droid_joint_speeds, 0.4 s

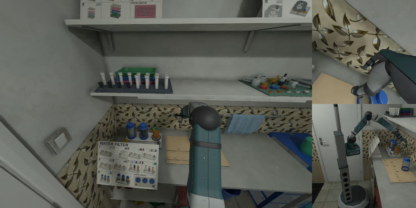R joints 24 33 93 17 8, 656 -249 242, 6 6 -100, 86 -51 2, 40, tips 15 9 124, 15 84 125, 7 44 74. Torso joints 731. Base. Camera 27 149 847, 83 -23 -50, -27 -96 0

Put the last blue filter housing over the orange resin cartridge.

[0.34, 0.12, -0.19, 0.10, -0.23, 0.58, 0.000, 0.000, 0.000, 0.000, 0.000, 0.000, 0.000, 0.000, 0.000, 0.000, 0.000, 0.000, 0.000]
